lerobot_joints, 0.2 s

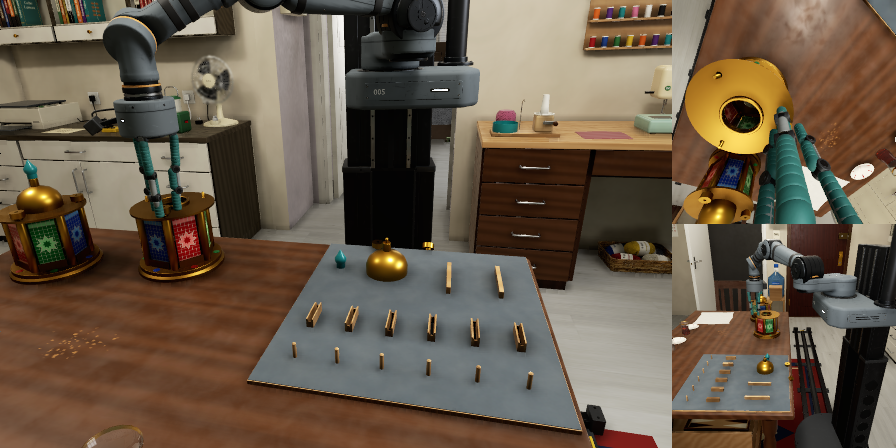R joints -12 80 71 48 -20 71 117, 406 -435 157, 0 -1 -100, 40 91 -1, 33. Torso joints 859. Base. Camera 1176 -22 430, -92 -10 -37, -9 100 -4
{"j1.pos": -12.3, "j2.pos": 79.8, "j3.pos": 71.4, "j4.pos": 47.6, "j5.pos": -20.0, "j6.pos": 71.3, "j7.pos": 116.8, "grip.pos": 26, "t1.pos": 858.9, "forward.pos": 0.0, "left.pos": 0.0, "turn_left.pos": 0.0}

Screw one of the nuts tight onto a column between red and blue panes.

{"j1.pos": -10.2, "j2.pos": 77.7, "j3.pos": 69.7, "j4.pos": 51.2, "j5.pos": -19.0, "j6.pos": 68.8, "j7.pos": 90.5, "grip.pos": 26, "t1.pos": 858.9, "forward.pos": 0.0, "left.pos": 0.1, "turn_left.pos": 0.0}
